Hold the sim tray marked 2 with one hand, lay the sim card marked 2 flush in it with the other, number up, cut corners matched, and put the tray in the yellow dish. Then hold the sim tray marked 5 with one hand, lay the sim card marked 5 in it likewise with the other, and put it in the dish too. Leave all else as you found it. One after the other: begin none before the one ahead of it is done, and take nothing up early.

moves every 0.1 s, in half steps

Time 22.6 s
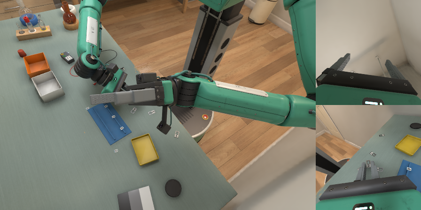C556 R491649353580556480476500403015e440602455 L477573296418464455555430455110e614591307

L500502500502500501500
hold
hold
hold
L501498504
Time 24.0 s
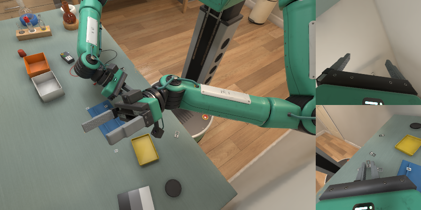C556 R491649352580556480476500403015e440602455 L473588283429484431560436452110e605598311

L483612474546472472500e441544528
L484628489550474465500e438542532
L486638504554474460500e429540535
L491642516558474453500e420536537
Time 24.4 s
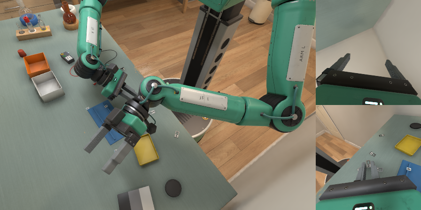C556 R491649352580556480476500403015e440602455 L470614279445527421556441442110e593607317

L498636527561476449500e417528534
L507610525562480454500e424514523
L517584522562484460500
L518560524563488464500
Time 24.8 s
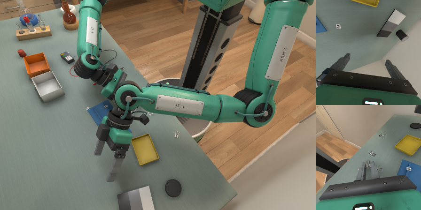C556 R491649352580556480476500403015e440603455 L471639284474573437548454425110e578611323

L516544536562492468500
L509528547558498473500
L505516552552502478500e454486499
L504504551547504483500e461484499
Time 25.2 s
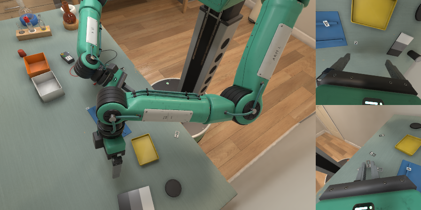C556 R491649352580556480476500403015e440603455 L473647292493596474542479412110e568609323

L503498545539504487500e466488500
L502494536532504491500e472492502
L500494527523504494500e479494502
L499494516513504498500e487494500
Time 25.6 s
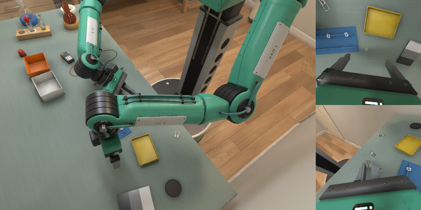C556 R491649352580556480476500403015e440603455 L473647300500600498538498408110e563607324

hold
L501498502
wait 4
L503496503
hold
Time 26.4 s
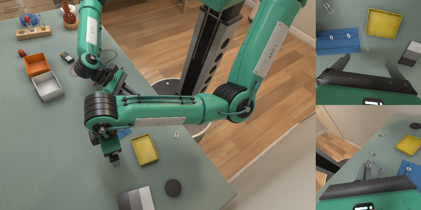C556 R491649352580556480476500403015e440602455 L473647301500600500538500407110e562607324

hold
hold
L501502502500500500460
L501506502500498500460
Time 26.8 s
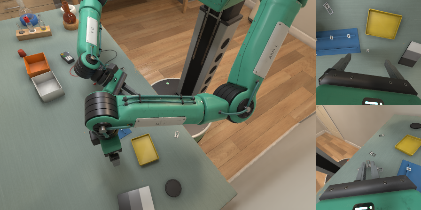C556 R491649352580556480476500403015e440602455 L473647301500600500538500407094e563607324

L503514505500498500460
L505520506500498500460
L504524507500500500462
L504526507
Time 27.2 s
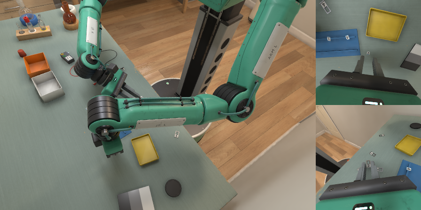C556 R491649352580556480476500403015e440602455 L474652302500600500539500408027e563609325

L505526506500498500500
L507524506
L505516506
L503510505
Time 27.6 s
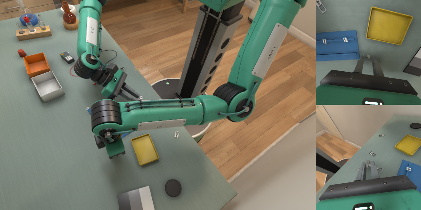C556 R491649352580556480476500403015e440602455 L475656303500600500540500408027e564610326

hold
hold
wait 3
L500500500500500500474
L500504500
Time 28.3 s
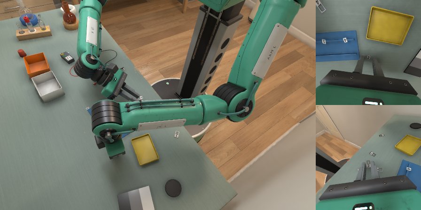C556 R491649352580556480476500403015e440602455 L475657303500600500540500408023e564610327

L499508502
L499508502
L499506502
L499504502
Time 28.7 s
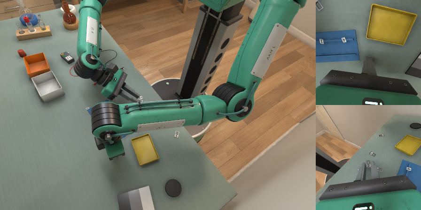C556 R491649352580556480476500403015e440602455 L474659302500600500540500408000e564611327

L501504502
L502502501
L502498501
hold
hold
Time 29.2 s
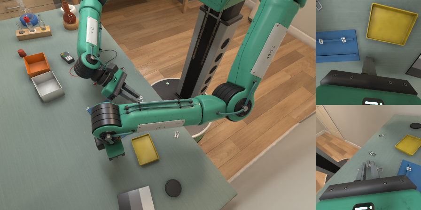C556 R491649352580556480476500403015e440602455 L474659302500600500539500408000e564611327

L501498502
hold
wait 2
L502500501
L502504501
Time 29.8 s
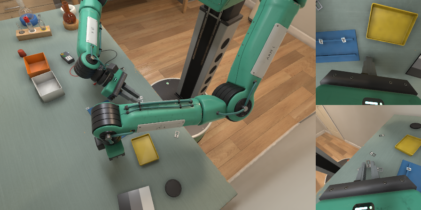C556 R491649352580556480476500403015e440602455 L474659302500600500539500408000e564611327

L502508501
L501514502498498499500
L501516502498490499500
L502516501500480500500
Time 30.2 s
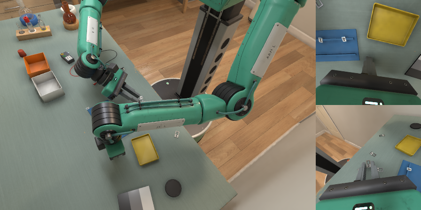C556 R491649353580556480476500403015e440602455 L474659302500600499544499410000e564611328

L504516501502474501500
L504516499500472500500
L510516495500480500500
L515516490500490500500
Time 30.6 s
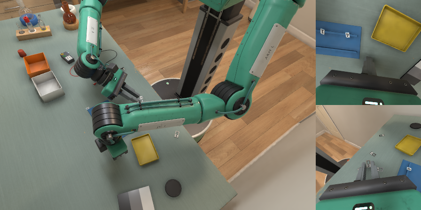C556 R491649353580556480476500403015e440602455 L474659302499600500557500418000e564612329

L525516480
L531516474
L534516470
L533516472
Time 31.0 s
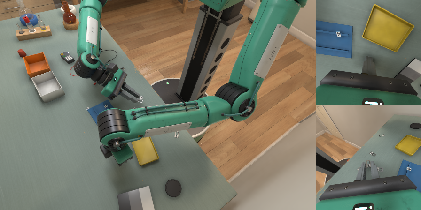C556 R491649353580556480476500403015e440602455 L479659297499600500558501418000e567612327

L533516472
L534516470
L534516470
L534516470
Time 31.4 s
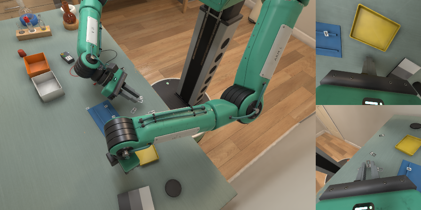C556 R491649353580556480476500403015e440602455 L484659292499600500558501418000e571611325

L531516472
L531516472
L533516472
L535516473
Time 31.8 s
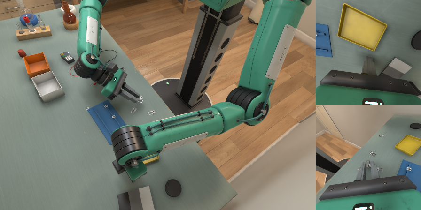C556 R491649353580556480476500403015e440602455 L489659286499600500558501418000e575611323

L538516478
L539516480
L540516485
L540516491
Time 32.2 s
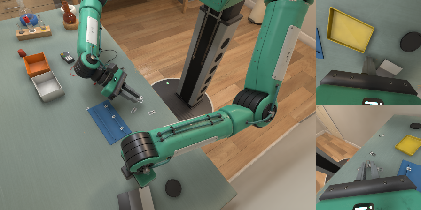C556 R491649352580556480476500403015e440602455 L495659283499600500558501418000e580610322

L543516496
L544516500
L542516506
L543516509
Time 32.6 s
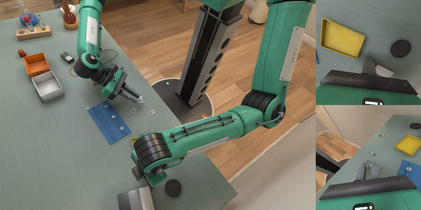C556 R491649352580556480476500403015e440602455 L502659283498600499558500418000e587611322

L542516513
L542516513
L539516516
L536516519
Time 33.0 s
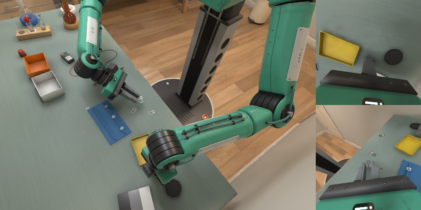C556 R491649352580556480476500403015e440602455 L510659285498600499558500419000e595612323

L525516516
hold
hold
hold
L517516513
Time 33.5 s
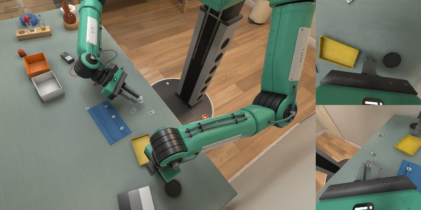C556 R491649352580556480476500403015e440602455 L511659286499600499558500418000e597612323

L526516524
L530516532
L528516533
L523516534
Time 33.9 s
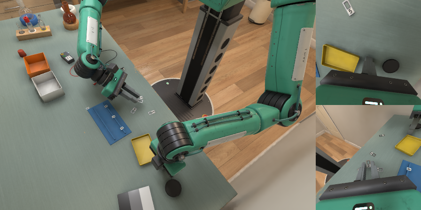C556 R491649352580556480476500403015e440602455 L515659291499600499558500418000e603613325

L518516537
L515516540
L510516543
L506516543
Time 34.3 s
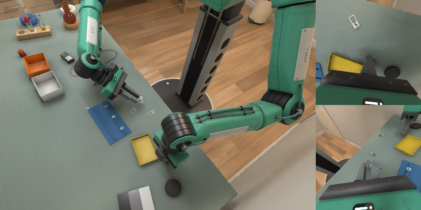C556 R491649352580556480476500403015e440602455 L518659297499600499558499419000e607614328

L503516545
L502516542
L501516544
L501516544
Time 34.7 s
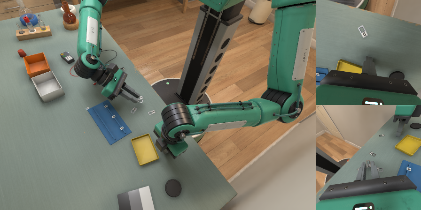C556 R491649352580556480476500403015e440602455 L518659305499600499558499419000e608616330

L501516544
L500516544502500499500
L500516544
L501516544
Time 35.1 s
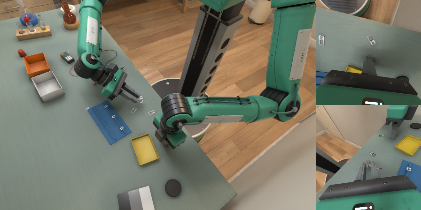C556 R491649352580556480476500403015e440602455 L518659312499600498558499419000e608618333

L501516544
L501516544
L501516544
L501516544
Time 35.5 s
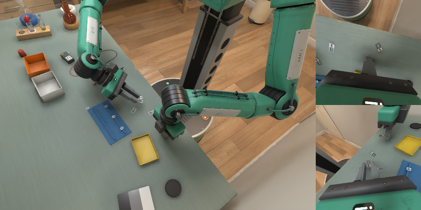C556 R491649352580556480476500403015e440602455 L518659320499600498558499419000e609620335

L501516544
L501516544
L501516544
L501516544
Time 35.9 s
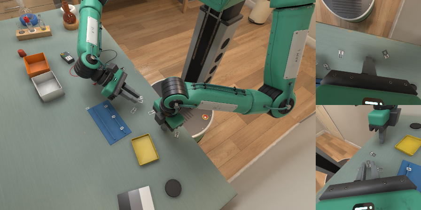C556 R491649352580556480476500403015e440602455 L517659327499600498558499419000e609621338

L501516544
L502516542
L502516542
L502516542
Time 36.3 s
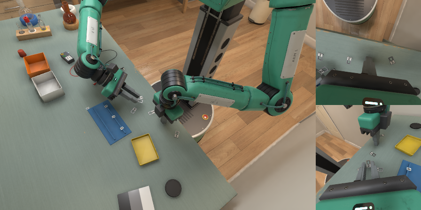C556 R491649352580556480476500403015e440602455 L517660335499600499558499419000e609623342

L501516540
L501516532
L501516523
hold
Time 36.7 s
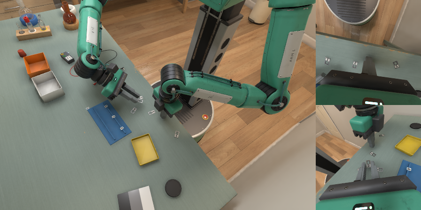C556 R491649352580556480476500403015e440602455 L517660340499600499558499419000e608624344

hold
hold
L507514511
L512514514
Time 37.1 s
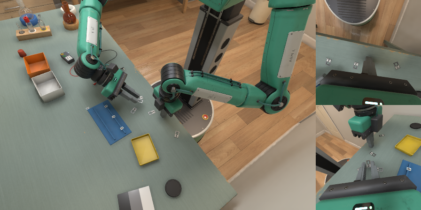C556 R491649352580556480476500403015e440602455 L517660341499600499558500419000e609624344

L521514519
L527514521
L528514519
L523514515
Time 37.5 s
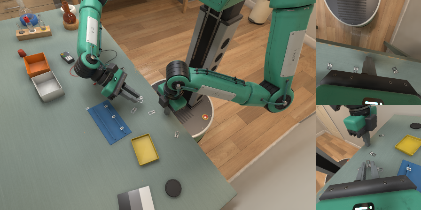C556 R491649352580556480476500403015e440602455 L521660344499600499558500419000e613624345

L516512511
L510508507
L507502506
L503496503
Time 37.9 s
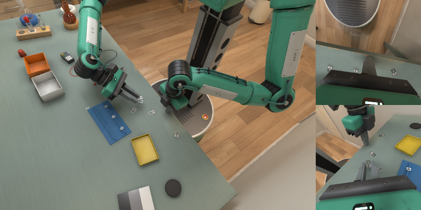C556 R491649352580556480476500403015e440603455 L523659345499600499558500419000e614624346

L500490500497500503500
L495486496493500508500
L493488496492500512500
L489492495489500516500
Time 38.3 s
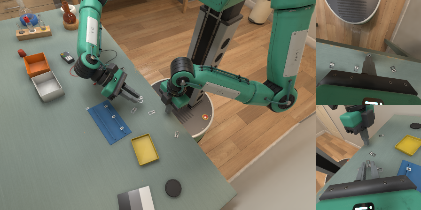C556 R491649352580556480476500403015e440602455 L521657344493600495558500419000e616624346

L491496495490500514500
L495496496493500508500
L498498499496500505500
hold
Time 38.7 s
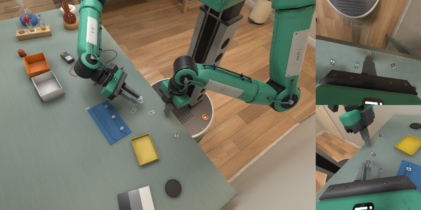C556 R491649352580556480476500403015e440602455 L520657343487599491558500419000e618623346

hold
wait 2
L503502503
L505504506
L507508506
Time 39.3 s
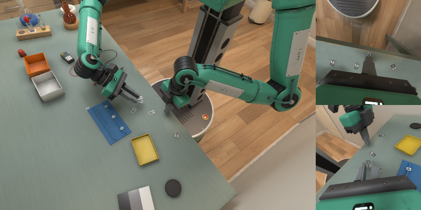C556 R491649352580556480476500403015e440602455 L521658343487599491558500419000e619623347

L505510506
L503510505
L501508504
L501506502
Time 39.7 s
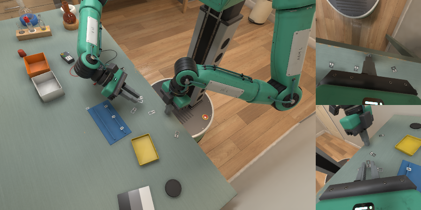C556 R491649352580556480476500403015e440602455 L521659344487599490558500419000e620623347

L503506503501502498500
L507506506501504498500
L510506509
L512506510502504501500
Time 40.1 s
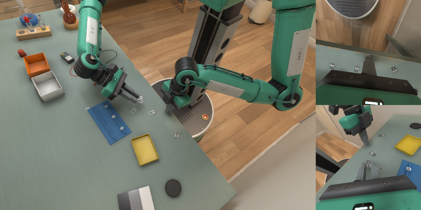C556 R491649352580556480476500403015e440602455 L522659345487599491557500417000e620623347

L510506507
hold
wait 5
L503502503
L503500503
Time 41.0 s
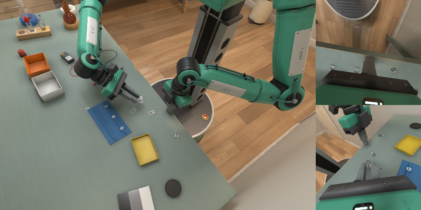C556 R491649352580556480476500403015e440602455 L523659345487599491556500417000e622622347

L501496502
L501492502
L501488502498500499516
L507490506501500498500
